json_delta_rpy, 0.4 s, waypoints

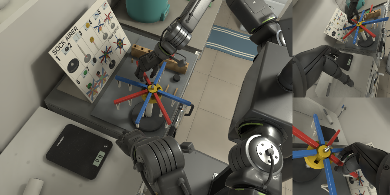R 453 -16 232, 3 -4 -100, 72 69 -1, 24, tips 12 21 105, 20 58 106, 5 57 105, -8 34 54, -18 33 49. L 337 306 343, -6 5 -100, -82 57 8, 81, tips 13 10 103, 18 -89 104, 3 -90 105, -11 -90 102, -24 -88 86. Base. Camera 264 512 939, 18 -52 -83, -91 -42 7

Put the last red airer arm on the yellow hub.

{"right": {"position": {"x": -3.8, "y": -65.1, "z": 35.0}, "rotation": {"roll": 0.6, "pitch": 0.4, "yaw": -7.1}, "grip": 0.31, "thumb": {"thumb_x": 0.1, "thumb_y": -0.2, "thumb_z": 0.0}, "index": {"index_x": 0.0, "index_y": 0.1, "index_z": 0.0}, "middle": {"middle_x": 0.0, "middle_y": 0.6, "middle_z": 0.0}, "ring": {"ring_x": 0.0, "ring_y": 0.0, "ring_z": 0.7}, "little": {"little_x": 0.2, "little_y": 0.0, "little_z": 0.1}}, "left": {"position": {"x": -0.1, "y": 0.5, "z": -0.1}, "thumb": {"thumb_x": 0.0, "thumb_y": -0.1, "thumb_z": 0.0}}, "base": {"forward": -0.1, "left": 0.0, "turn_left": 0.0}}
